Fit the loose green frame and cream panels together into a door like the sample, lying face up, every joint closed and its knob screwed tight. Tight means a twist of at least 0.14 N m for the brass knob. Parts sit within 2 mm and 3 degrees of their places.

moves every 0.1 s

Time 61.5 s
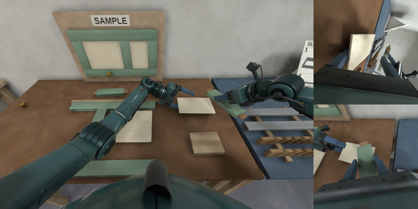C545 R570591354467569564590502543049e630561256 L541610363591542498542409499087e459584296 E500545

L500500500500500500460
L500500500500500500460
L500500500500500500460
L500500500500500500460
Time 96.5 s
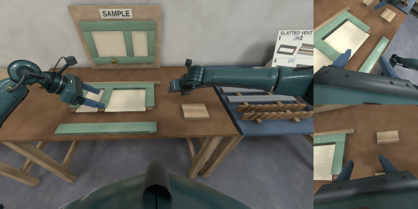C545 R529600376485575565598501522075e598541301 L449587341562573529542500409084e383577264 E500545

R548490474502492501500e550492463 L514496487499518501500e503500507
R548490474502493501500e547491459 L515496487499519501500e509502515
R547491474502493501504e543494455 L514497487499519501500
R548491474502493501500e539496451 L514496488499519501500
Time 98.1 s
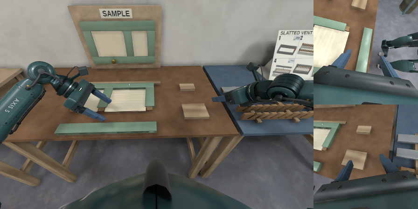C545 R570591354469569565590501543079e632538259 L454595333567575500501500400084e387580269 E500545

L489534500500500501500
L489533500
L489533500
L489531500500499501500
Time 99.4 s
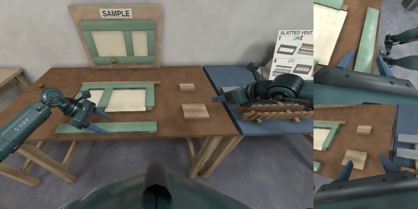C545 R570592354469569565590501543079e632538259 L449617332567574501502499400063e387585261 E500545

L501507500
hold
hold
L500500500500500500475
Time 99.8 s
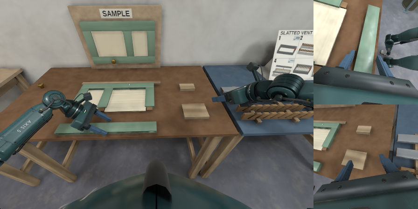C545 R570592354469569565590501543079e632538259 L449619332567574501502500400064e387586261 E500545

hold
hold
hold
hold
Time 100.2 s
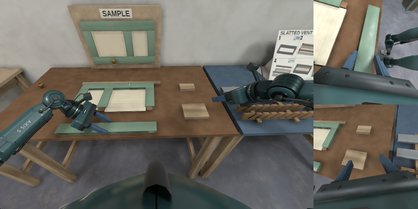C545 R570592354469569565590501543079e632538259 L449619332567574501502500400049e387586261 E500545

hold
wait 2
L500485500
L500471501500498500500
L500471503501494500500
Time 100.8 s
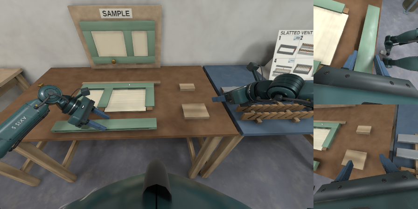C545 R570592354469569565590501543079e632538259 L449612332567575502504500400049e386584262 E500545

L500481503500490500500
L500489504500486500500
L500492505500485500500e496501490
L500495505500484499500
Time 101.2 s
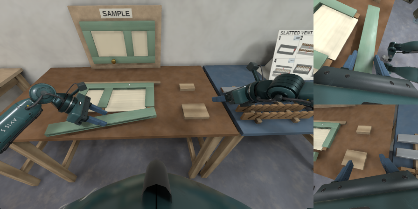C545 R570591354469569565590501543079e632538259 L449607334565575516524500403049e384582259 E500545

L500496505500484499500
L499497505500483500500
L500497505501483500500
L500498505501483500500
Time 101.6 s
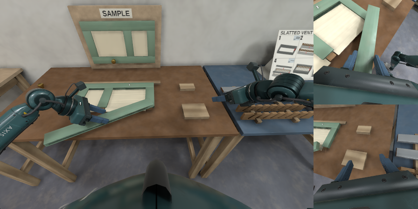C545 R570591354469569565590501543079e632538259 L449606336559574533549500413049e382582254 E500545

L499498505500482500500
L498499505500482500500
L498500504500482500500
L499500504500482500500
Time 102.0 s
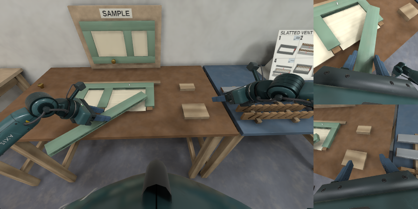C545 R570591354469569565590501543079e632538259 L448606338547574548571500429049e381582252 E500545

L499500505500482500500
L499500504500482500500
L499500504500482500500
L498500504500482500500
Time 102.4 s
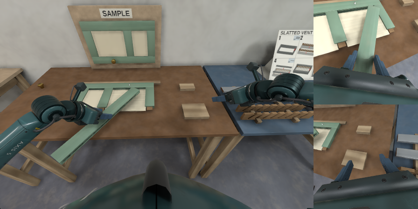C545 R570591354469569565590501543079e632538259 L448606340532574559587500452049e384586252 E500545

L498499504500482500500
L498499503500482500500
L498499503500482500500
L498500503500482500500e520517508
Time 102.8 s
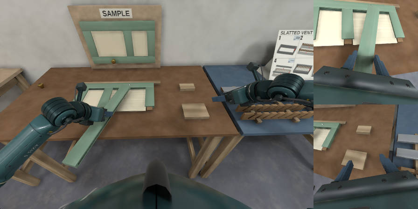C545 R570591354469569565590501543079e632538259 L446606342515574565597500478049e390592254 E500545

L499500503501482500500
L498500502501482500500
L498499502500482500500e515507513
L498499503500482500500e498488522
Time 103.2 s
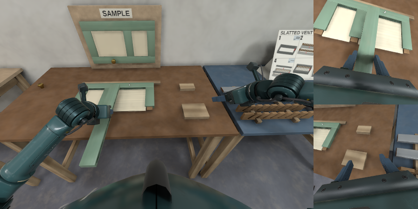C545 R570591354469569565590501543079e632538259 L446606343496574567600500505049e398598258 E500545

L498499503500482500500e485470531
L496499502500481500500e485465533
L496499501500481500500e494472530
L496499501500481500500e502479527
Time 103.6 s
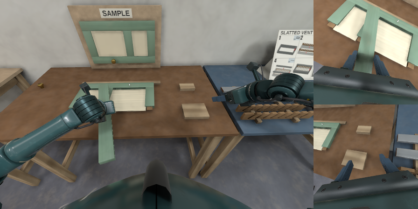C545 R570591354469569565590501543079e632538259 L444606344477574563594501533049e394586271 E500545

L498499501500482500500e508487524
L499499500500482500500e512492521
L499499500501482500500e514495519
L499499501501482500500e515497517
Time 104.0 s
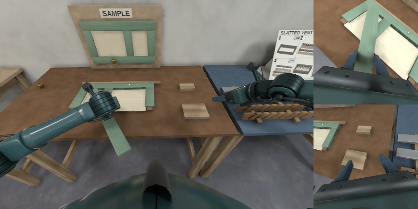C545 R570591354469569565590501543079e632538259 L444606344461574555582500558049e398582281 E500545

L499499500500482500500e515495518
L499499500500482500500e509478524
L499499500500482500500e504459530
L499498501501481500500e504451530
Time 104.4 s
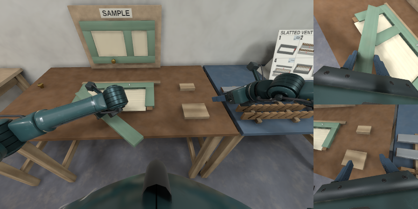C545 R570591354469569565590501543079e632538259 L443606344447574542563501578049e403573291 E500545

L498498500501481499500e509457525
L498498499500481499500e512466520
L499498499500481500500e514472517
L501498500500482500500e516476515
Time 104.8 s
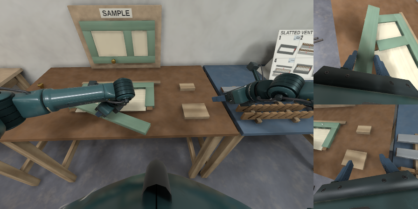C545 R570591354469569565590501543079e632538259 L442606344437573526538500592049e407557300 E500545

R500500500 L501499500501482500500e515481512
L501499499501482500500e515485510
L501499499500482500500e515487509
L501498500500482500500e513488507
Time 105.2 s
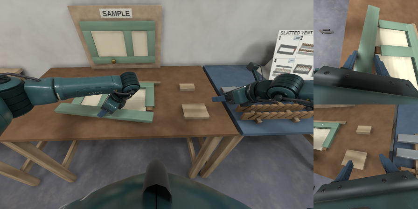C545 R570591354469569565590501543079e632538259 L443606344433573508512500599049e414550305 E500545

L501499500500483500500e512489506
L501499500501489500500
hold
L500499499
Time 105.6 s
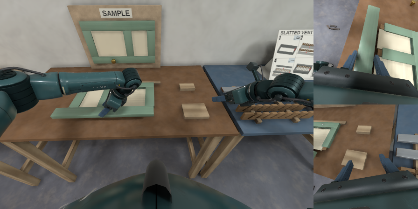C545 R570591354469569565590501543079e632538259 L443606344432573499498499600049e417548306 E500545

hold
hold
hold
L500509504e505499502
L499519507e508497503
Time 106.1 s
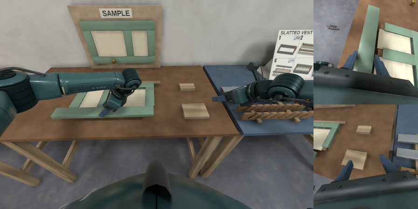C545 R570591354469569565590501543079e632538259 L443608345432573500499499600049e418548307 E500545

L499524509500501499500e510498504
L500522509e511499504
L500518507e508502502
L500513506
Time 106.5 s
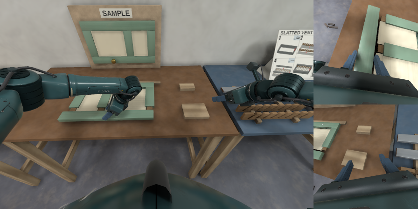C545 R570591354469569565590501543079e632538259 L442617348433574500499500600049e422548308 E500545

L500508506
L500504506
L500502504
L500502502
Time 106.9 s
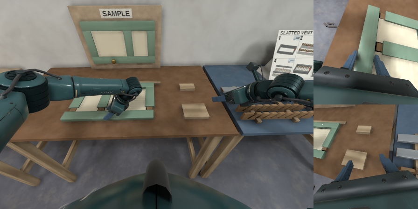C545 R570591354469569565590501543079e632538260 L442619350433574500499500600049e424549308 E500545

hold
hold
hold
L501502502
L502502504
